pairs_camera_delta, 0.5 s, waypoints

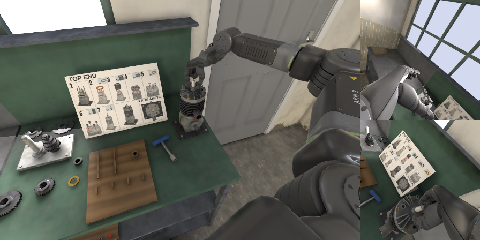R 57 -150 714, -2 73 69, -74 -47 47, 16, tips 15 25 124, 15 69 125, 7 43 73, -10 41 65, -22 40 58. L -453 51 4, 7 -33 94, 100 9 -4, 96, tips 15 12 123, 21 -106 124, 4 -106 125, -13 -107 122, -28 -104 102. Base. Head -34 45. Camera 1471, 0 -70 -71

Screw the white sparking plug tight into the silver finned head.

R: position x=+0 y=-1 z=-4 rotation rx=+1.5 ry=+1.0 rz=-1.0 grip=-2 thumb thumb_x=+0 thumb_y=+2 thumb_z=+0 index index_x=+0 index_y=-2 index_z=+0 middle middle_x=+0 middle_y=+1 middle_z=+1 ring ring_x=+0 ring_y=+0 ring_z=-1 little little_x=+1 little_y=+0 little_z=+2 | L: position x=+1 y=+0 z=+0 rotation rx=+0.0 ry=+0.0 rz=-0.1 | base forward=+1 left=+0 turn_left=+0.0 | head pan=+0.1 tilt=+0.0
